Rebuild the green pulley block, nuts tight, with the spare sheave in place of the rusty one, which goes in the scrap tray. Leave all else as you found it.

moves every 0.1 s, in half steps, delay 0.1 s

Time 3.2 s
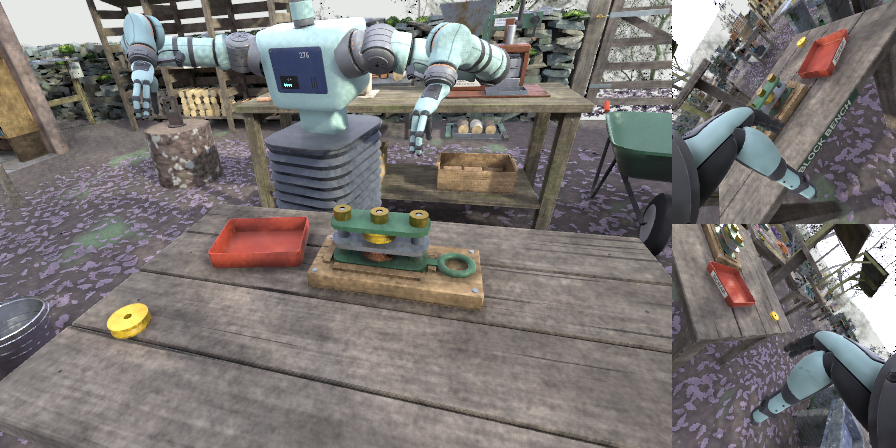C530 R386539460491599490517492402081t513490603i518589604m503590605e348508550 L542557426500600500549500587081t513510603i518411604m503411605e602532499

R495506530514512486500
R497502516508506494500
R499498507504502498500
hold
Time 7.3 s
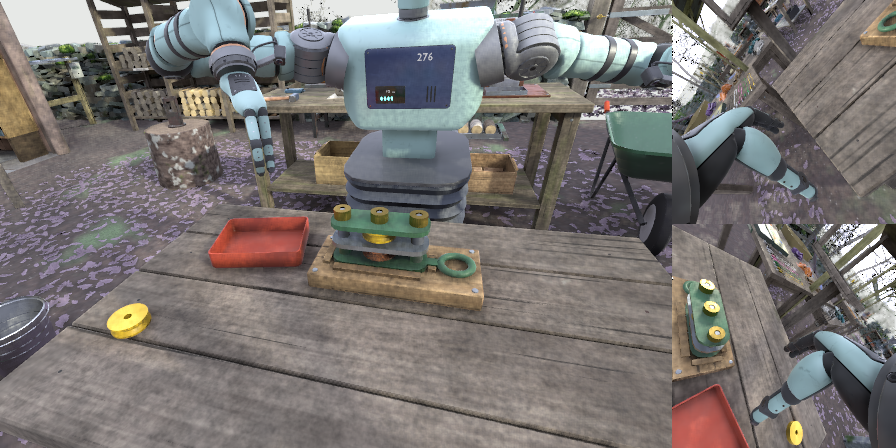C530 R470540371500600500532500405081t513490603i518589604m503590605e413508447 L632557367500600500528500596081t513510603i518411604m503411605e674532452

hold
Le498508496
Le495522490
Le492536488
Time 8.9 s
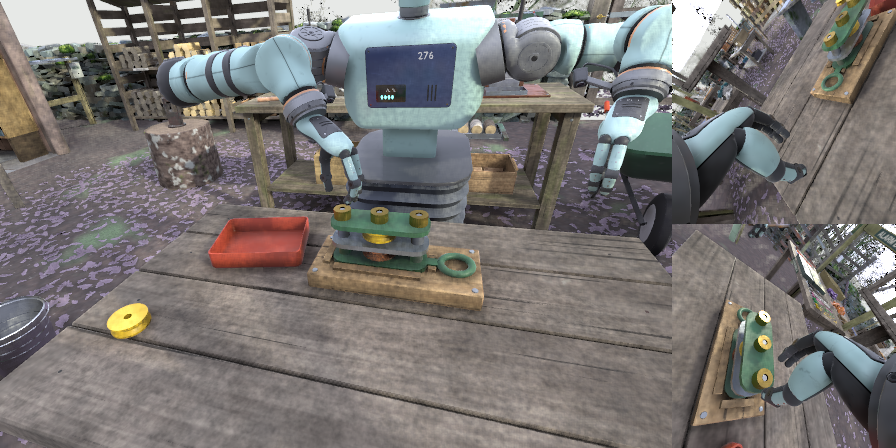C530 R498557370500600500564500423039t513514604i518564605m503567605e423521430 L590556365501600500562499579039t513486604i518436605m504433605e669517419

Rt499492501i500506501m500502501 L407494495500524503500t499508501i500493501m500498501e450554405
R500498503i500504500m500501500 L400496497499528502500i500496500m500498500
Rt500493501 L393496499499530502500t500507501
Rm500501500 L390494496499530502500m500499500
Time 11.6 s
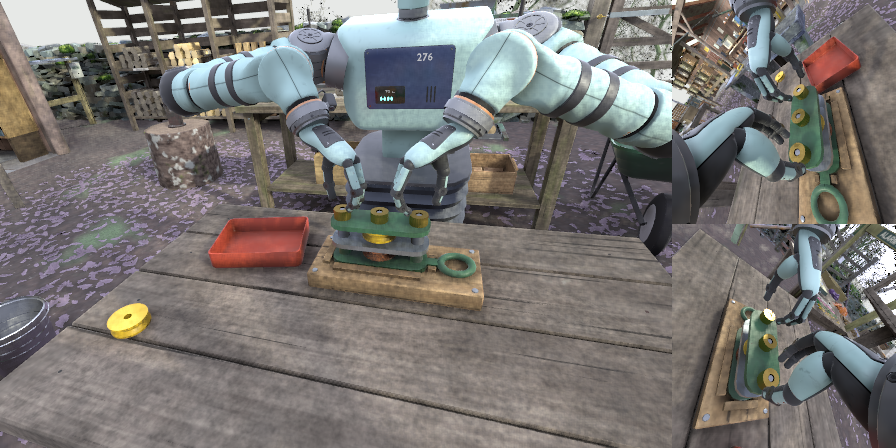C530 R499560370500600500564500423039t513514605i518565605m503565605e423524430 L527559362500600500595500531039t513486605i518435605m504435605e619540374

R500516503t500501500i500499500m500499500 L500520503t500497500i500501500m500501500
R500512503t501511498i500493499m500495499 L500516503t501489497i500508499m500505499
R500508500t502519494i499489497m500493498 L500508503t502479493i499513497m500508498
Rt503533486i499478493m500487496 L500502500t504466484i499523492m500513496
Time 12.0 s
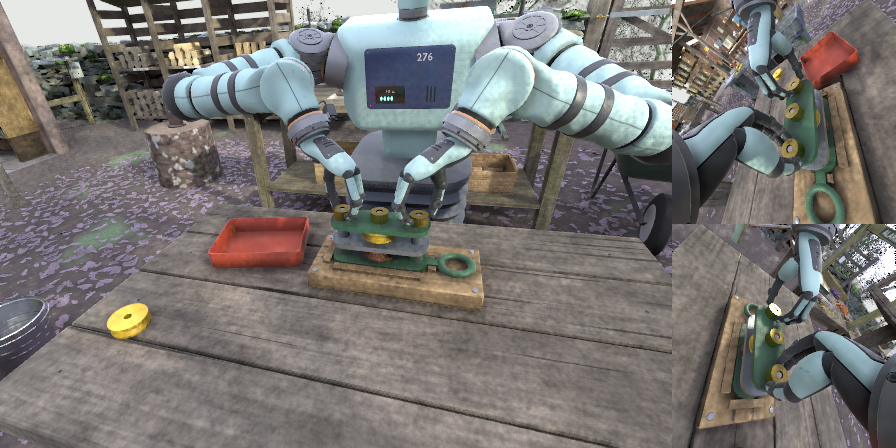C530 R499564370500600500564500423027t513521604i518560605m504562605e423527430 L527564361500600500595500531026t513478604i518440605m504438605e619543375

Rt504534483i499479492m500489496 Lt504467484
Rt503534483i499478491m500489496 L500500500t504466483i499524491m500510497
Ri500478491m501489497 Li499524490m501510497
R501498498500498500500 L498500499500498500500t503468484i500524491
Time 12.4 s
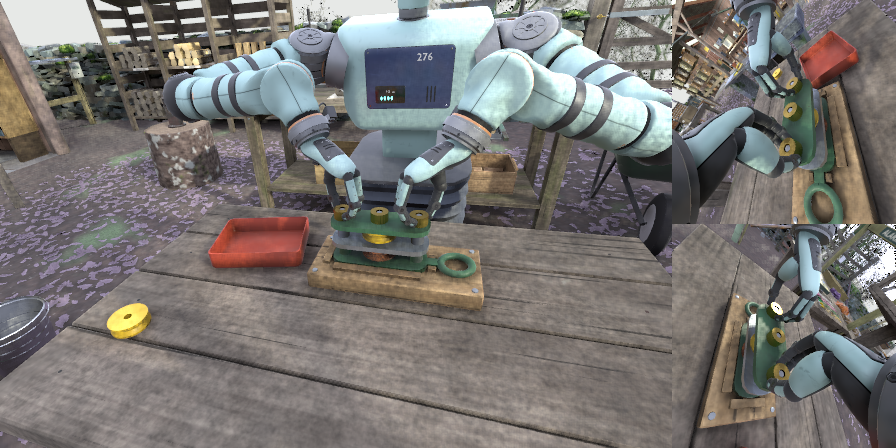C530 R499565371500600500564500423019t514525603i516556604m503557604e423527430 L527564362500600500595500531019t513475603i517442605m503444604e619543376

R501498498500486500500t503532485i501479492m501490497 L500500497500486500500t503470486i503522492m501508497
R503498500500472500500t503528487i497483494m500491497 L501500498500472500500t500472488i504519494m501507498
R503498500500458500500t503524491i496487496m500493498 L500500500500458500500t499475490i501516494m501505498
R501500498500446500500t503520493i499489497m501494499 L500500500500446500500t499479492i499514496m501504499
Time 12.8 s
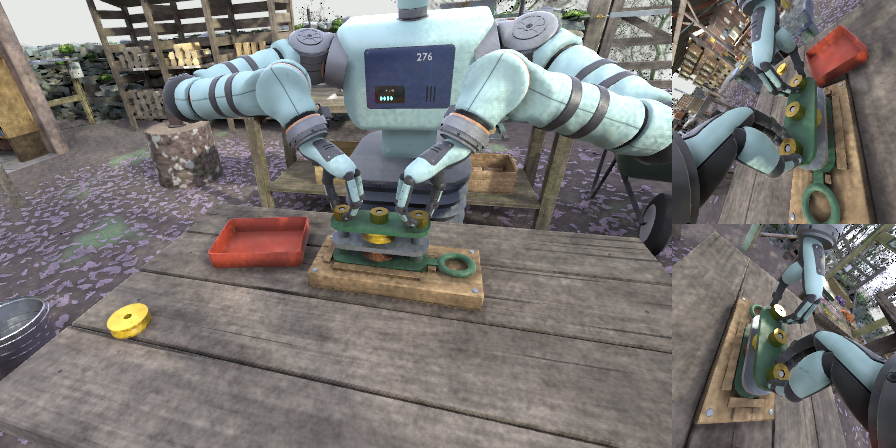C530 R498564370500600500572500430019t512524604i518555604m503557604e423528430 L527564362500600500591500541019t514476604i518443605m503444604e619542375

R500500500500434500500t502517494i499490497m501496499 L500500500500434500500t501482494i499512497m500504499e475492489
R502500501500422500500t501515496i499492498 L501500498500422500500t503483495i499511497m500504499
R503500500500410500500t500513496i499492498m501496498 L503502500500410500500t503484495i499510497m500504499
R503500500500404500500t500515495i499491497 L503500500500406500500
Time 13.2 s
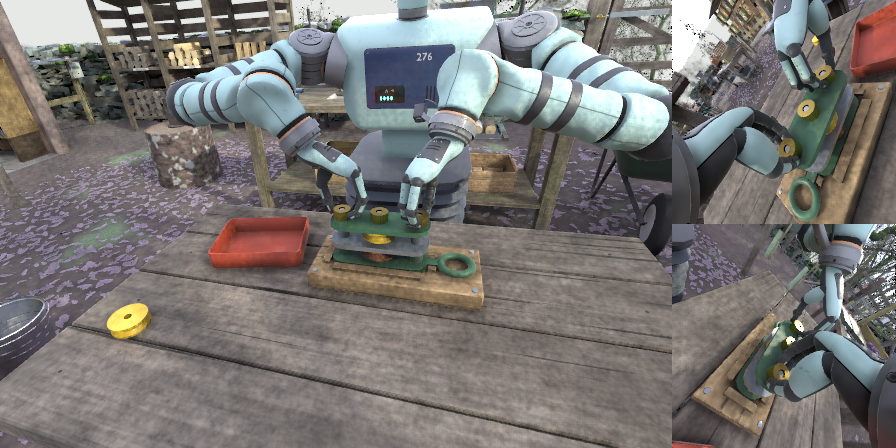C530 R498564370500600500596500472020t514524604i518556605m503557605e426530427 L527564362500600500561500579020t511476604i519443605m504443605e614539373

R503500500500418500500t501518494i500490497m500495498 L503500500498418499500t503483495i498511497
R503498500500438500500t501521493i500487496m500494498 L503500500498438499500t504480493i498513496m500505498
R504498501500466500500t501526490i500484495m500492498 L504500498498466499500t504479493
R504498501499488502500t501527489i499483494m501492497 L506500500500488500500t505478492i499514496
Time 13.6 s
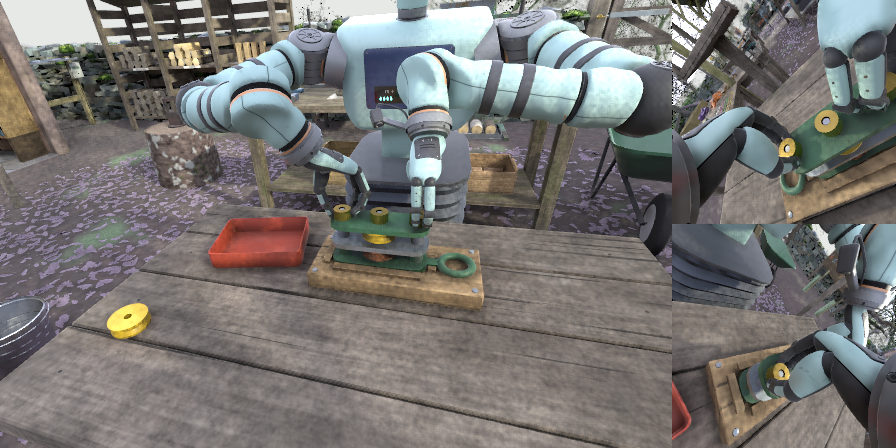C530 R498564370500600500595500531020t514524604i518556605m503557604e435529418 L527564362500600500506500600020t511476604i518443605m504443604e601527368

Lt505477491m500505498
Rt501525490i499485495 Lt504476491i499515495
R504498501502504501500t501519493i499489496m500495498 L504500498500502500500t503482494i499512497m500504499
R504500501500522500500t500507498i500496499m500498499 L503500500500522500500t500494499i499504499m500501500
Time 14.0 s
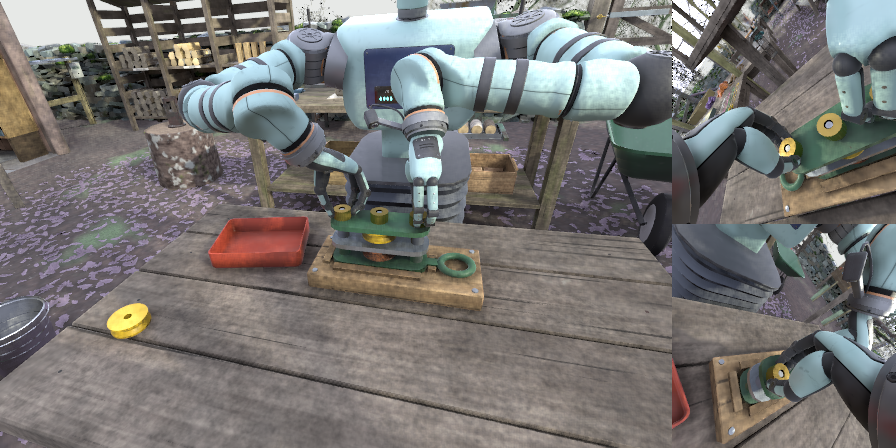C530 R498564370500600500593500536020t514524604i518556605m504557604e436529418 L527564362500600500501500600020t513476604i518443605m503444604e600525367

R504500501500546500500t500499500i500501500m500501500 L503500500500546500500t500501500i500499500m500499500
R503498503500574500500t500499500i500502500 L503500500500574500500t499501500i500499500m500498500e555580525
R503498503500598500500t501499500i500502500m500502500 L503500500500598500500t499502500i500498500m500498500
R502498501498608499500t501499500i500503500m500503500e457494545 L503498500499608502500t499502500i500498500m500497500
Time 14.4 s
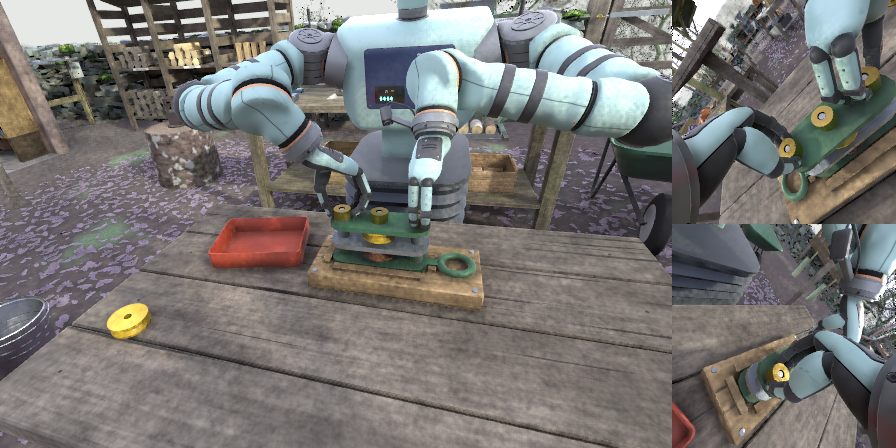C530 R498565370499600500600501502024t513521604i519557605m503558604e430530423 L527565362500600501534499594023t513478604i518441605m503443604e607535370

R503496503498608499500t501499500i500503500m500503500 L502496501499610502500t500502500i500497500
R503496503498608499500i500502500m500501500 L502496501499610502500i500498500m500499500
R502496501498608499500t500499500i499500500 L502496501500610503500t500502500i500499500e507516511
R500496500498608499500t500498500m500500501e522486474 L502496501500610503500t500503500m500499500
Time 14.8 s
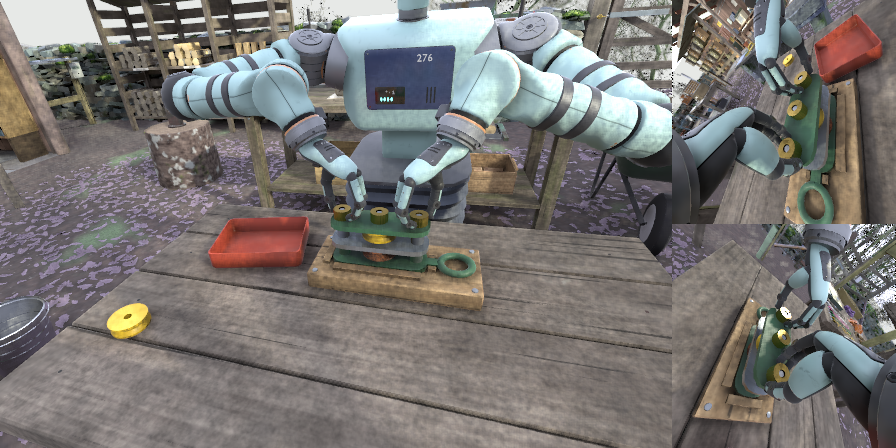C530 R499565370499600500570501428028t514520604i519560605m503560604e423525430 L527565362501600500592499538028t512480604i518439605m503440604e618543375

R501496498498610499500t499501500i499499501m500499501 L500496500500608503500t500499500i500502500m501501501
R501496498498610499500t499503500i500500501m500501501 L500496500500610500500t501497500i500501500m501499501
R500496500499606502500t500510498i500496499m500498499 L502496501500606500500t501490498i499506499m500502500
R500496500499586502500t500503500i500496500m500495500 L500496503499584502500t500497500i500504500m500504500
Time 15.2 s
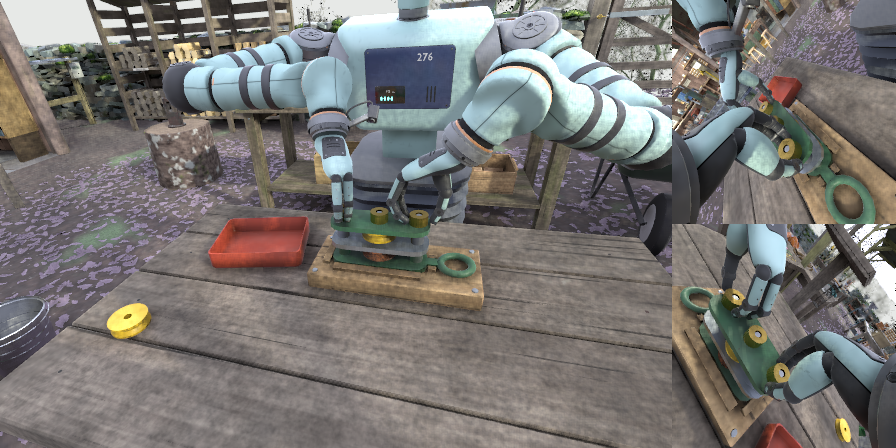C530 R499565370501600500494500400027t513520604i518560605m503560605e430521421 L527565362501600500590499457028t512480604i518440605m504440605e611543373

R500494500499556502500t500505499i500496499m500498499 L500496503499556502500t500501500
R500494503500510503500t502514496i500491498m500496499 L500496503500510500500t500494499i500503499m500502499e487502500
R500496503502466501500t503522493i499487496m500495498 L499496504500464500500t501484495i500509497m500504498e519518508
R500498503502428501500 L500496506498426499500t501482495i499509497
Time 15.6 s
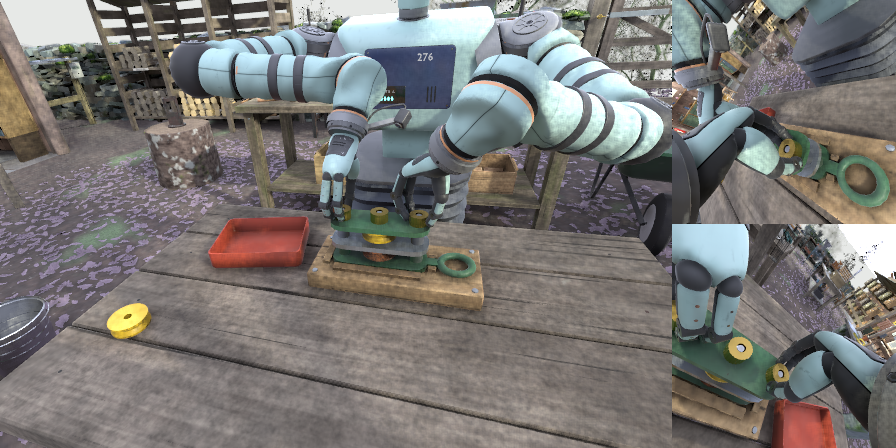C530 R499564370500600499456499410022t512522604i518557605m503558605e438514414 L527565361500600500566501425024t513478604i518442605m503442605e604540371

R500498503500402500500t502522492i499486496m500493498 L500496503498400499500t502482495i499509498m500505499
R500496503500392500500t503524491i500484495m501492498 L499496502500392500500t502481494i499511498m500506499e553514518
R499498502500390500500 L499496502502392501500t503479492i499513496m501507498
R499498502500390500500t502521492i499486495 L499498502502392501500t503476491i499515495m501507497
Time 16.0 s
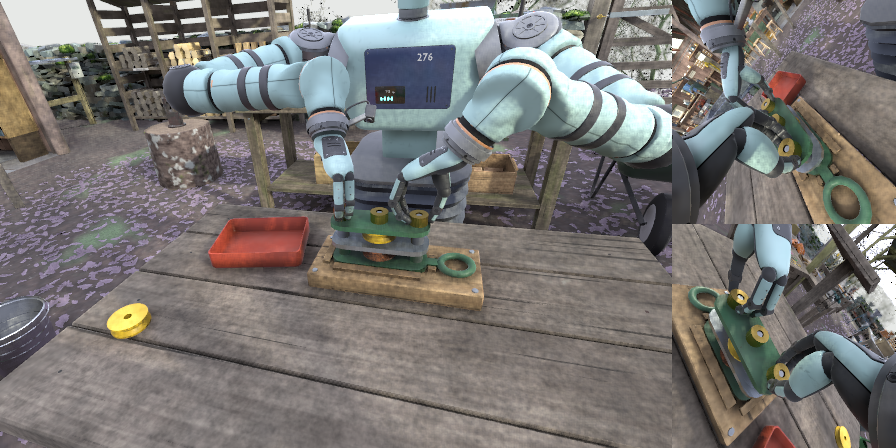C530 R499564370499600500521500402020t513524604i518556605m503557605e427524425 L527564362501600500599499483020t513476604i518443605m503443605e616544375

R499496502500390500500t502519493i499488496m500494498 L499498502500392500500t503478492i499513496e501488496
R500498500500390500500t502516495i499490497m500495498 L500496500500390500500t502480493i499511497m500506498
R500498500500390500500t501515495i500491497m500496498 L500496500499390502500t502482494m500505499
R502496501500390500500t501514496i499491498m501497499 L500498500499390502500t502483494i499510497
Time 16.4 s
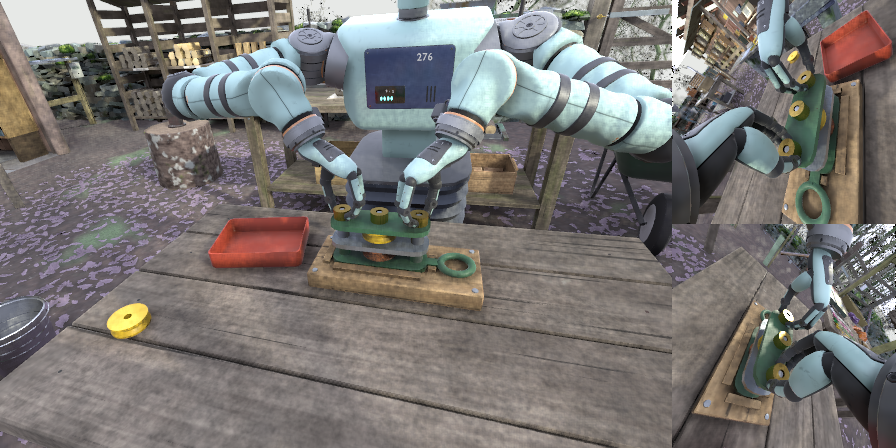C530 R498564370499600500586501450020t513524604i518556605m503556605e424527429 L527564362501600501579499562020t513476604i518443605m503443605e617540374

R502496501500394500500t500513496i499491498 L501498498500394500500
R502496501500414500500 L501496498500414500500t502484495i500509497m500504498
R503498503499442502500t500510497i500493498m500497499 L501496498500444500500t501488497i500507498m500503499
R503496503500488503500t500503499i500498499m500499499 L503496500500490500500t500495499i500502500m500501500e490502499
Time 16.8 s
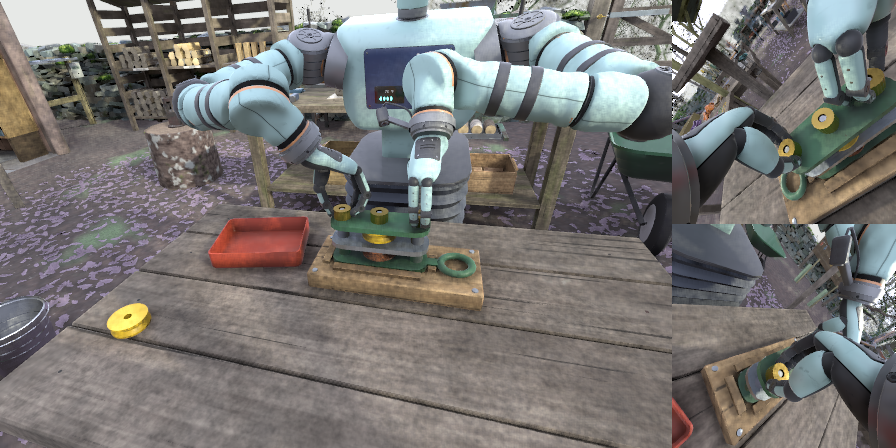C530 R498564370501600500598499522021t514523604i518557605m504557605e433529420 L527564362500600500515500599020t513477604i518444605m503444605e603528368

R503498503500534503500t500499500i500501500m500501500 L503496503500534500500t500499500i499499500m500499500
R503498503500572503500t500499500i500502500 L503498503502572501500t500500499i499498500m500498500
R503496503499598502500t500499500i500502500m500502500 L503498503503598500500t500501500i500498500m500497500
R503498503499608502500t501498500i500503500m500503500e458492543 L503498503500608500500t499502500i500497500m500497500
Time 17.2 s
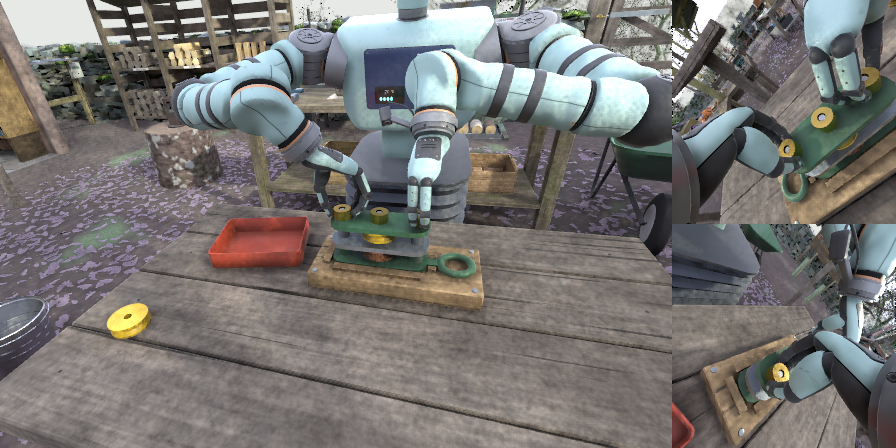C530 R498564370500600500600500503024t513521604i518558605m503558605e430528423 L527564362500600500534500594024t513478604i517442605m503442605e607535370

R503498503498608499500t501498500i500503500m500504500 L503498503500610503500t499503500i500497500m500497500
R502498501498608499500i500502500m500502500 L502498501500610503500
R502496501498608499500t500498500 L501496498500610503500t500503500i500499500e507520511
R500496500498610499500t499498500 L503496500502610501500
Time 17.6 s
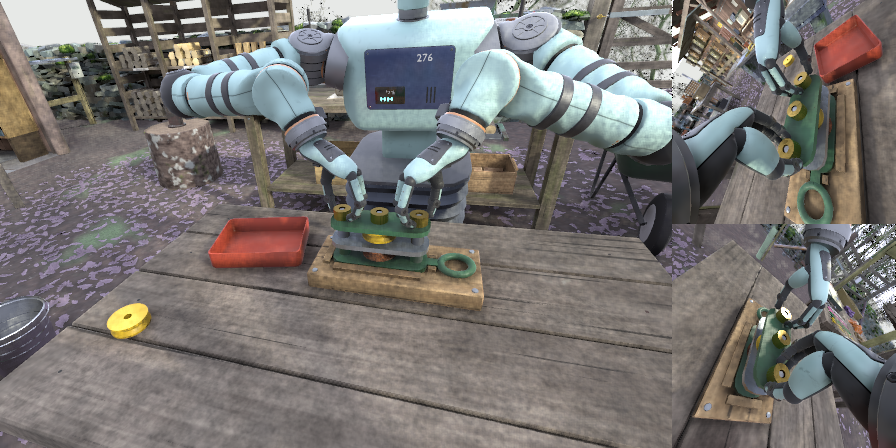C530 R499564370499600500570501428029t514519604i518561605m503561605e423524430 L527564362501600500592499538029t512481604i517438605m503439605e618543375

R501496498498610499500t499502500i500498500m500498500 L502498501502608501500t500498500i500502500m501502500
R501496498498610499500t499503500i499498500m500500501 L500498500502608501500i500501500m501501500
R500496500500606500500t500511498i499494499m500498500 L502496501499606502500t501490498i500505499m501503499
R500496500499584502500t500503500i500496500m500496500 L500494503499586502500t500497500i500503500m500504500e440484484
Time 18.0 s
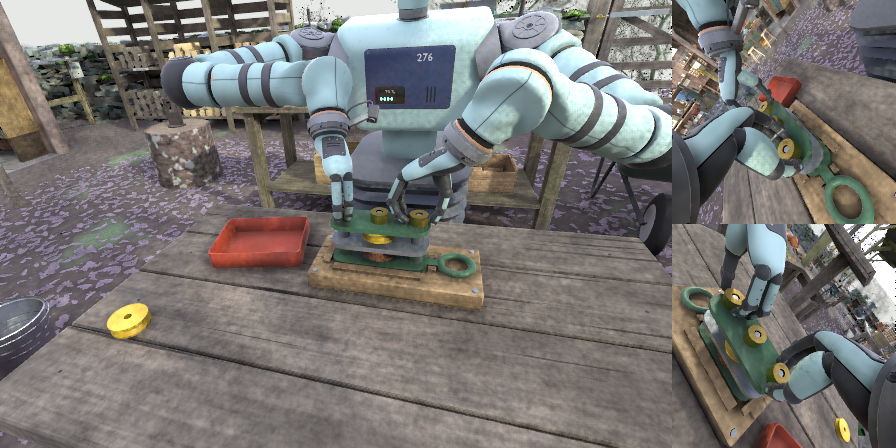C530 R499564370501600500494500400028t513520604i518560605m503560605e430518421 L527565362501600500590500457029t513481604i517439605m504440605e612543373

R500494500497556503500t500499500i500499500m500497500 L500494503500556500500t500498500i500503500
R499494502500512503500t502508498i500495499m500498499 L499496504500508500500t499502501i500498501m500499501
R500496503502466501500t503519494i499489497m500496498 L499498504498464499500t500491498i500505499m500501499
R500498503502428501500t503526491i499485495m500493497 L500498503498426499500t501480494i500511497m500504498
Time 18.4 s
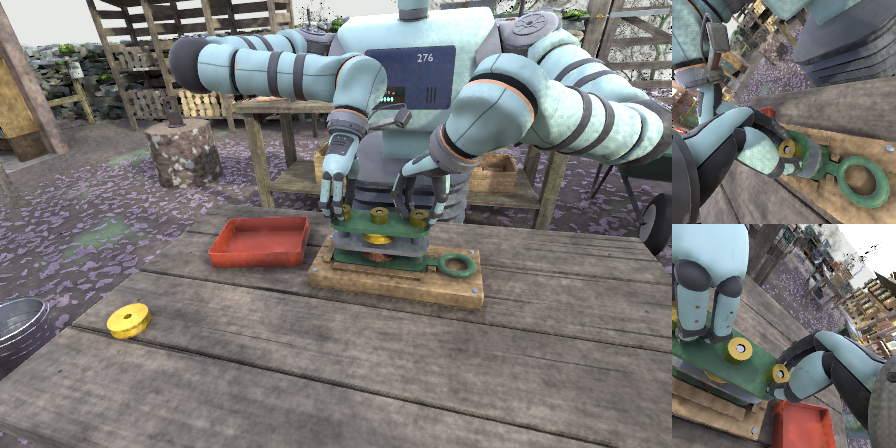C530 R499564370500600499455499411024t512521604i518557605m503558605e438512414 L527564362500600500566501425024t513479604i517442605m504442605e604540371

R499498504502402501500 L500496503500402500500t503475491i500515495m500508497
R499498504500392500500t502524491i500485495m501492498 L499496504500392500500e554514520
R499498502500390500500i500484495m501492498 L497496503500392500500t504476491i499516495m500509497
R499498502500390500500t502523492i500485495e475528536 L499496502500392503500
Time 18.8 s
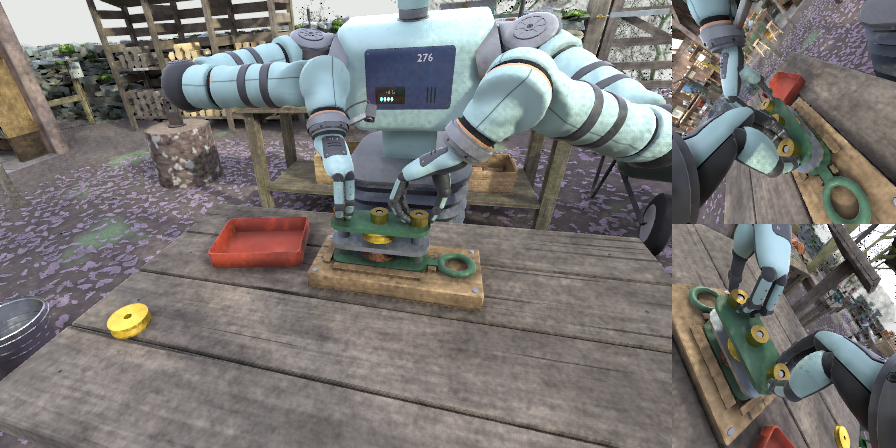C530 R499564370499600500521501402020t513524604i517556605m503557604e426521425 L527564362501600500599499483020t512476604i518443605m503443604e616543374

R499498502501390498500t501521493i499486496m500493498 L499496502499392502500
R500498500501390498500t501519494i499488496m500494498 L500496500500390500500t503478492i499514496m501507498e476482485
R500498500498390499500t501516495i499490497m500495499 L500496500500390500500t503480493i499513496m501506498
R500498500500390500500t500514496i499491498m501496499 L500496500500390500500t502482494i499512497
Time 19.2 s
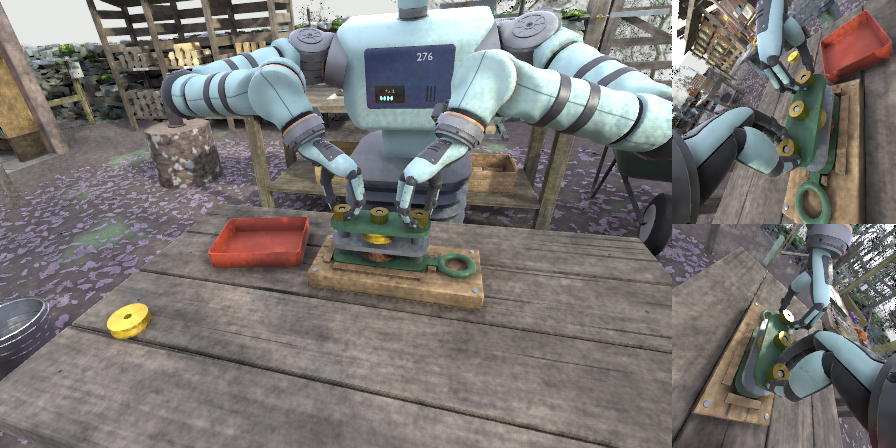C530 R498564370499600500586501450020t513524604i518556605m503557605e424526429 L527564362501600500579499562020t513475604i518443605m503443604e617540374

R502498501500394500500t500513496i499492498m501497499 L501496498499394502500t502484495i499511497m500506499
R502498501500414500500t500512497i499492498 L501496498499414502500t502485495i499510497m500505499
R503498503502442501500t500509497i499494498m500498499 L501496498500444500500t501489497i499508498m500503499
R503498503500490503500t500503500i500498500m500499500 L503496500500490500500t500496499i500502499m500501499e492500501
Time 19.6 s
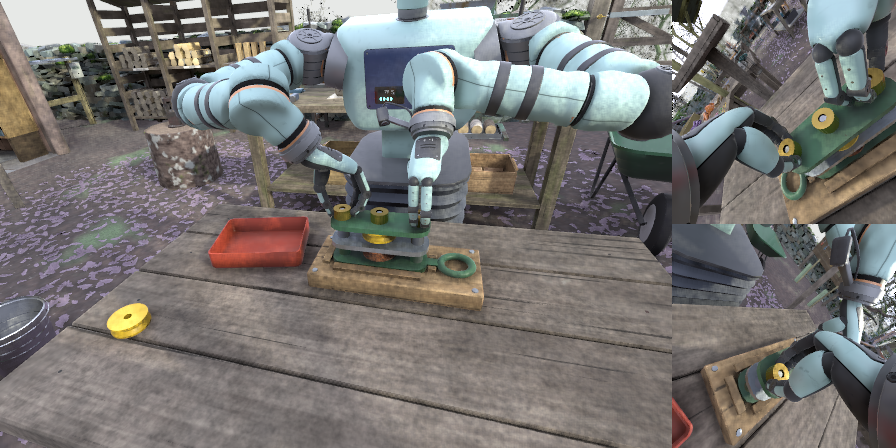C530 R498564370501600500597499522021t514524604i518556605m504557605e433528420 L527564362500600500515500599020t513476604i518443605m503443605e603528368

R504498501500534503500t500499500i500501500m499500500 L503496503500534500500t500499500i500499500m500499500e528548510
R503498503500572503500i500502500m500501500 L503498503502572501500t500500499i500498500m500498500
R503498503499598502500t500499500i500502500m500502500 L503498503502598501500t499501500i500498500m500497500
R503496503497606500500t501499500i500503500m500503500 L503496503500608500500t499502500i500497500m500497500
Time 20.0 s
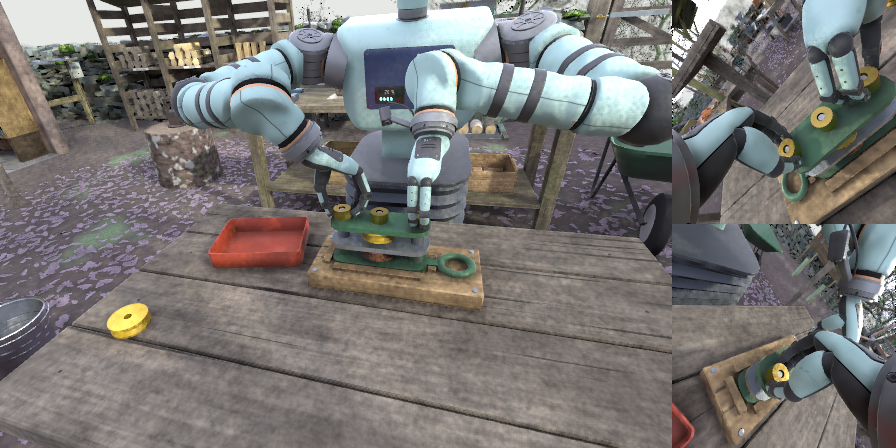C530 R498564370499600500600501502024t513521604i518558605m503557605e430528423 L527564362501600501534499594023t513478604i518442605m503442605e607534370

R503496503498608499500t501498500i500503500m500504500 L503496503499610502500t499503500i500497500m500497500
R502496501500608497500m500502500e486480514 L502498501500610503500m500499500
R502498501498608499500t500498500 L503498500502608501500t500503500i500499500e507520511
R501498498498610499500t500498500 L501496498502608501500
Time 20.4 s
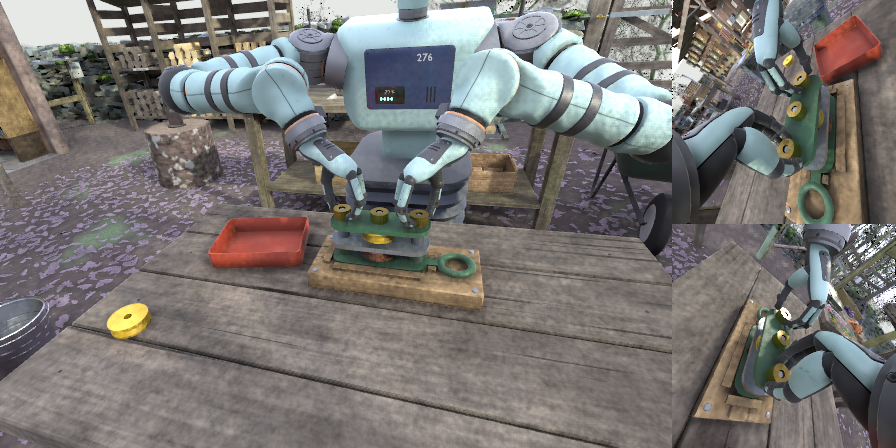C530 R499564370499600500570501429029t514519604i518561605m503561605e423523430 L527564362501600500593499538029t513480604i518438605m503439605e618542375

R501496498498610499500t499502500i500497500m500498500 L500496500502610501500t500498500i500502500m500502500
R500496500500610500500t499505499i500498500m500499500 L502498501502610501500i500501500m501500500
R500496500499606502500t500512498i499493499m500497500 L502496501500604503500t501490498i500506499m500502499
R500496500499586502500t500503500i500496500m500496500 L500496503500584503500t500497500i500503500m500504500
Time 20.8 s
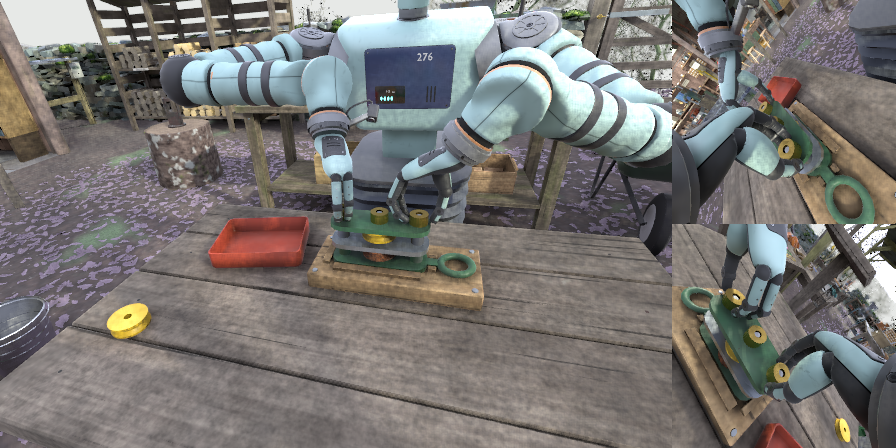C530 R499564370501600501494501400028t513520604i518560605m503560605e430517421 L527564362501600500590499457028t513480604i518439605m503440605e612542373

R500494500499560502500t500504499i500497499m500499499 L500496503500560500500t500501500i500504500
R499494502500532503500t502514496i500491498m500496499 L499496504498532499500t499503501i500498501
R499496502500512503500t503524491i499486495m500494497 Lt500493498i500504499m500500499
Rt504525491i499485495m500493498 L500496503t501481494i499510497m500503498
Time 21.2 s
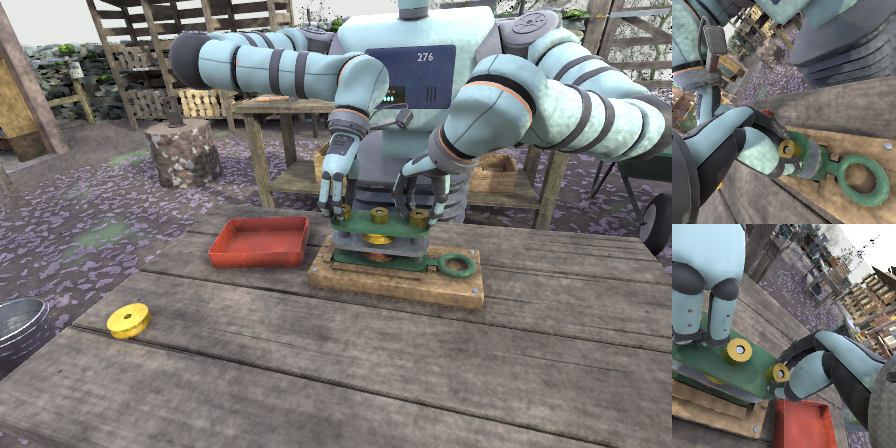C530 R499564370500600500449500414022t512522604i518557605m503558604e440509413 L527564362500600500560500420024t513479604i518442605m503443605e603538370

R499496502500500500500t504525491i499484495m501493498 Lt502474491i499516495m501506498
R499496502500496500500m501493498 L499496502500496500500t502480493i499511496e496508502
R499496502500478500500t504524491i499485495 L497496503500478500500t501485496i500510498
R499496502500454500500t503521492i498487496m500494498 L499496504500454500500t501483495i500511497
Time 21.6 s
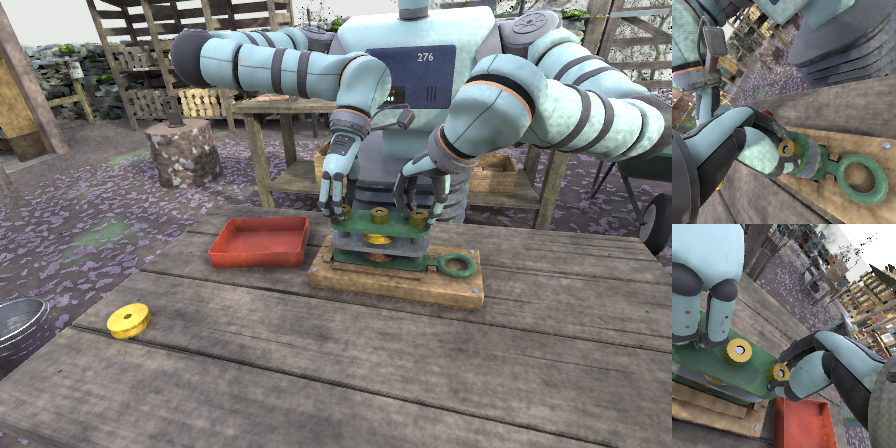C530 R499564370500600499449499414020t512524604i519556605m503556604e440509413 L528564361500600500561500421020t513476604i518444605m504443605e603539371

R500498503501424498500t503518494i498489497m500495499 L499496504500424500500t501484495i500510497
R500498503500402500500t502516495i499491497m500497499 L499498502500402500500t501485496i499508498m500505499
R500498503500392500500t502514495 L499498502500394500500e553514518
R500498503500390500500t501513496i500492497m501497499 L500498503500392500500t502484495m500505498
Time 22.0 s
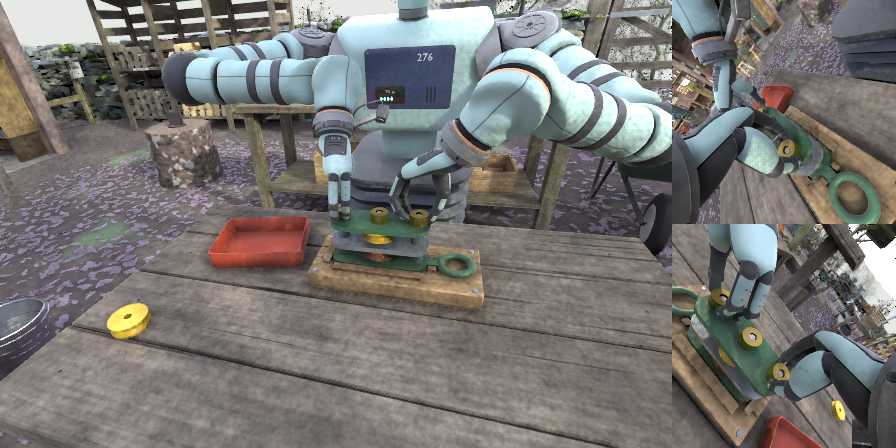C530 R499564370500600500500500400020t513524604i518556605m503557605e429518422 L527564362500600500593500463021t513477604i519445605m504443605e613542373

R499498502500390500500t501512497i499492498m501497499 L500498500500392500500t502483495i499509497
R499498502500390500500t501514496i499491498m501496499e491522514 L500498500500392500500t502485496i499508498e501488496
R502496501500390500500t501517495i499488497m500495499 L500498500499390502500
R502496501500390500500 L501498498499390502500
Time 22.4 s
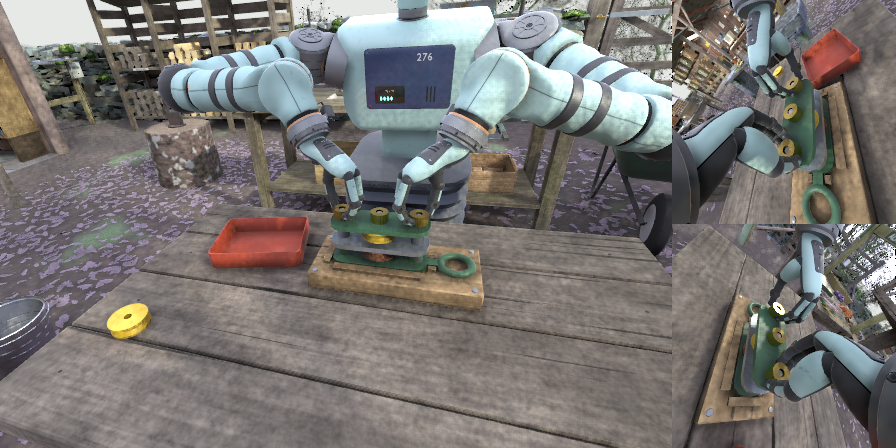C530 R498564370499600501574501433021t513524604i518557605m503557605e423523430 L527564362501600500590499543021t513476604i518444605m504442605e619541374

R502498501500390500500 L503498500500390500500
R502498501500394500500t501516495i499489497m501496499 L503496500500394500500
R503496503500414500500t501514495i499490497 L501496498499414502500t500487496
R503496503499442502500t500510497i499493498m501497499 L503496500499442502500t500490497i500507498m500504499
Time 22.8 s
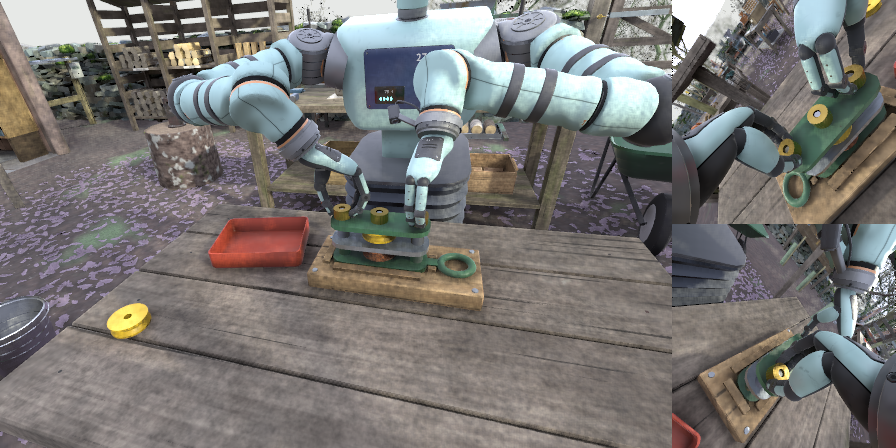C530 R498564370500600500600500509020t513524604i518557605m503557605e430527422 L527564362500600500529500596021t514476604i518443605m504443605e606531369

R505496504499490502500t500504499i500497499m500499499 L504496501500490500500t500496499i500502500m500501500e492502501
R505498504499536502500t500500501i500501500m499500500 L503498503500536500500t500499500i500499500m500499500
R503498503500574503500t500499500i500502500m499502500 L505498504502572501500t499500500i500498500m500498500
R503498503502598501500t501499500i500503500m500502500 L505498504503598500500t499501500i500497500m500497500
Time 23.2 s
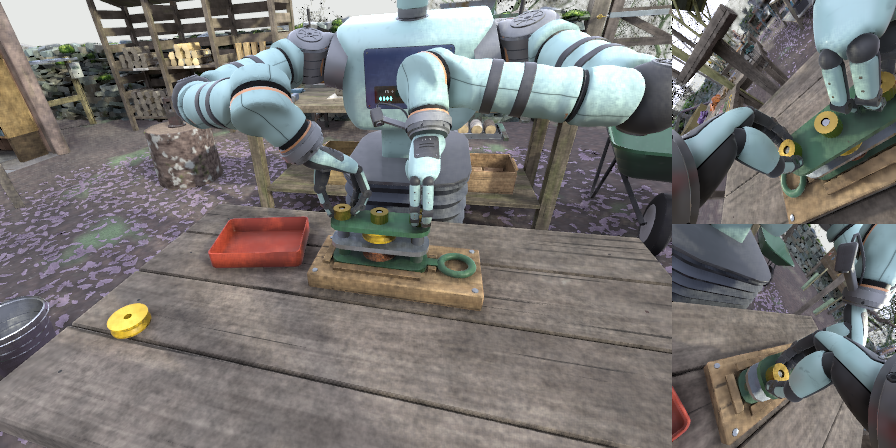C530 R498564370500600500598500519023t513522604i518557605m503557605e432527420 L527564362500600500519500598022t515478604i518443605m504443605e604529368

R502498501498606499500t501499499i500503500m500503500 L503498503502608501500t499502500i500498500m500497500
R502496501497608500500t501498499i500503500m500503500 L502496501500610503500t500503500i500498500m500496500e553544527
R503496503498608499500i500501500e487476512 L503496500499610504500
R502496501498608499500t500498500 L503496497500610503500t500503500m500499500
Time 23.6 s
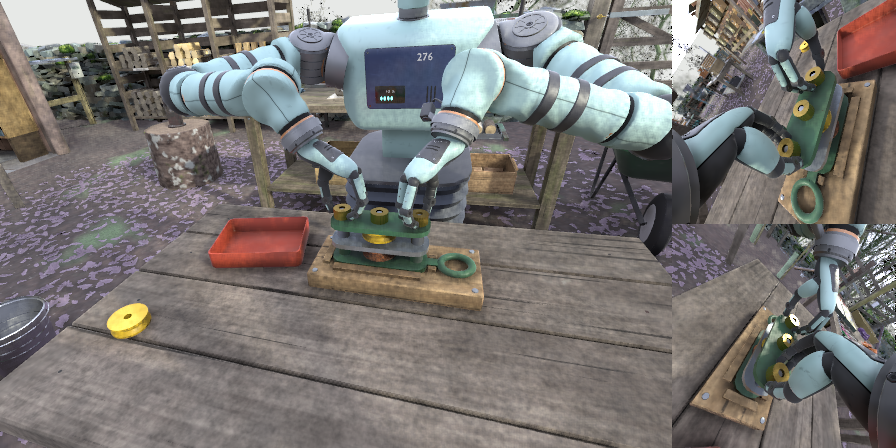C530 R498564370499600500583501444028t513520604i518561605m503560605e423523429 L527564362502600501582498557027t514479604i518440605m504439605e617540374

R501496498498610499500t500498500 L501496498500610503500m500501500
R501496498498610499500t499501500i500498500m501498500 L500496500500608503500t499499500i500503500m500502500e462506492
R500496500498610499500t500502500m501500500 L500496500500608503500t499499500i500501500m500499500
R500496500499606502500t500510499i500494499m501497500 L502496501502606501500t500493499i500505499m500501500
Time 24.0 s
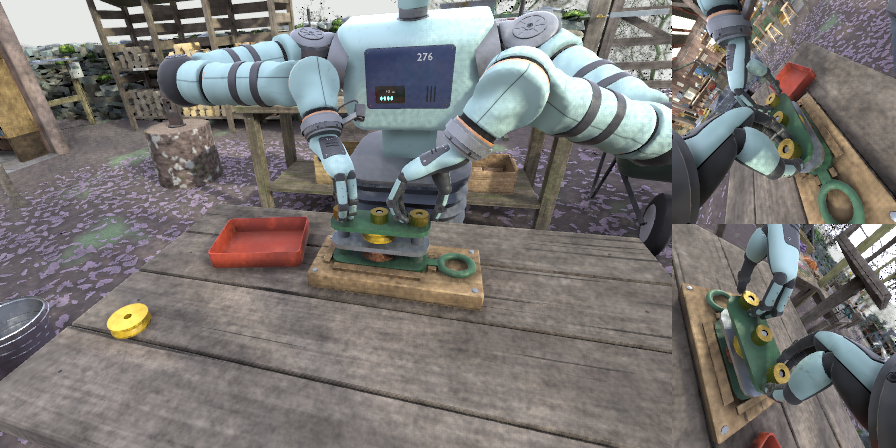C530 R499564370500600500515500401030t513518604i518561605m503561605e427518424 L527564362501600500597499477030t514482604i518439605m504438605e615543374

R500496500499586502500t500503500i500497500m500496500 L502496501500586500500t499498500i500503500m500501500
R500496500499556502500t500502501i500497501 L500496503499556502500t500497500i500504500m500504500
R499494502500510503500t501503500i500499500m499500500 L499496504499508502500t499502500i500499500m500504500
R500496503502466501500t502514496i499492498m500498499 L499496504498464499500m500504500
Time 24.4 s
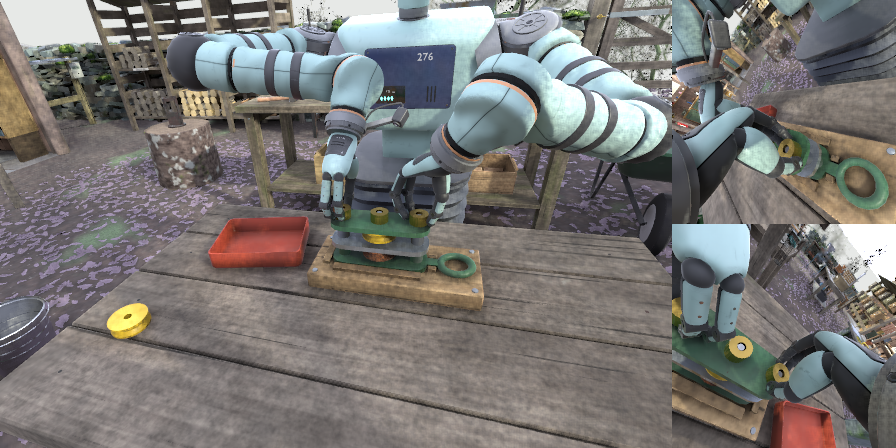C530 R499564370500600499453500412024t512521604i518557605m503557605e439509414 L527564361500600500564501423025t513479604i518442606m504440605e604539371

R500498503502428501500t502518494i499490496m500497498 L500498503500426497500t500497499i500503499m499500500e545524515
R499498504500402500500 L500498503500400500500t501489497i499509498m500502499
R499498504500392500500t501519493i500488496m501495498 L500496503499392502500t502481495i499514497m500504499
R499496502500390500500t501521492i500486495m501494498 L499496502500392500500t503475492i499517495m501507498
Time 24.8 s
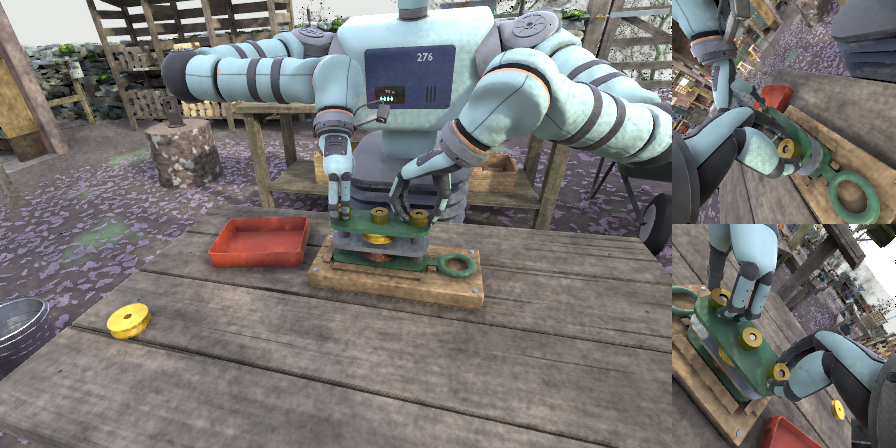C530 R499564370500600501500501400021t514524604i517557605m503557604e429517422 L527564362501600500593499464023t513478604i518443605m503442605e613542373

R499496502498390499500t501521492i500485495m501493498 L500496500502392501500t503475491i499518494e523494504
R500496500500390497500t501523492i499483495m501491498 L500496500499392502500i499518494m500508498
R500496500501390498500 L500496500500390500500t502478492i499516494m500507497
R500496500500392500500t502522492i499484495 L501496498500390500500t502481494i499514496m500506498e454472480
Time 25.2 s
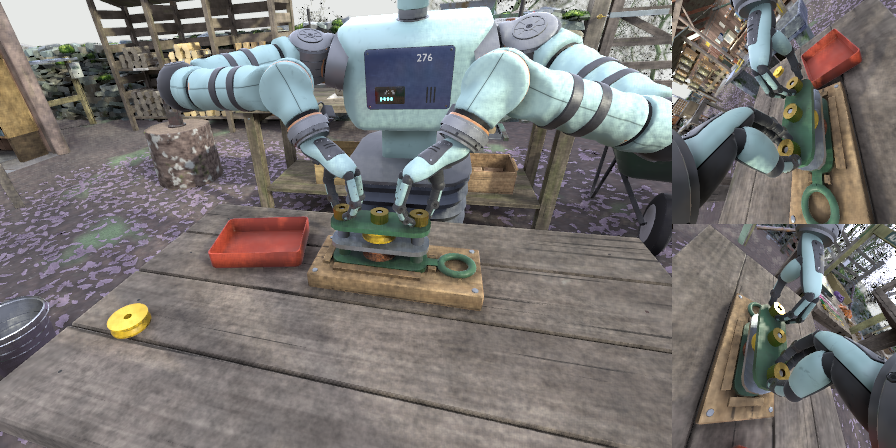C530 R498564370499600500574501433020t513525604i519556605m503557604e423522430 L527564362501600500590499544020t513476604i519444605m504442605e619540374

R502496501500390500500t501520493i499486496m500493498 L501496498499390502500t501484495i498513496
R502498501500394500500t501517494i499488496m500494498 L501496498499394502500t501486496i498511497m500504499
R503496500500414500500t501514495i498490497m500495498 L503496500499414502500t501488497i498510497
R504496501500442500500t500510497i499493498m500497499 L503496500500444500500t500491498i499507498m500502499
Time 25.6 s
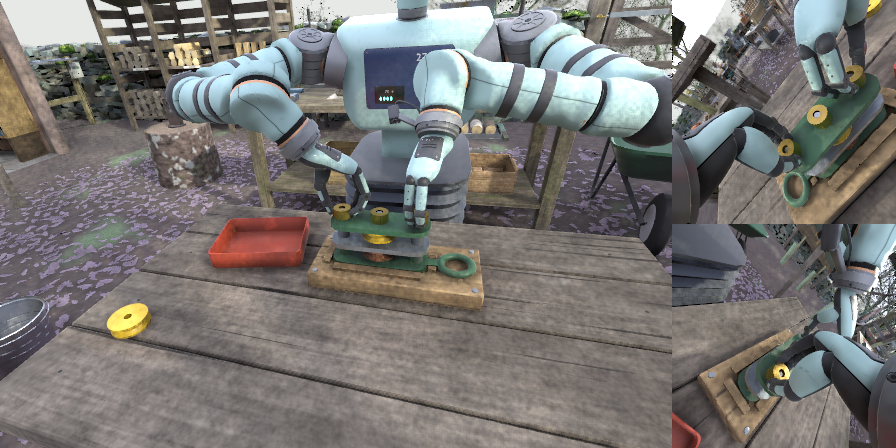C530 R498564370500600500600500508020t513524604i519556605m503557605e430526422 L526564362500600500529500596020t513476604i519444605m503443605e606531369

R503496503499490502500t500504499i500497499m500499499 L504496501500490500500t500497499i500502499m500501499
R503496503500536503500t499500500i501500500m500501500 L506496502500534500500t500499500i500499500m500499500
R503498503500572503500t500499500i501501500m500502500 L505498504502572501500t500500499i500498500m500498500
R504498501499598502500t500499500i500502500m500502500 L503498503502598501500t499501499i500498500m500497500
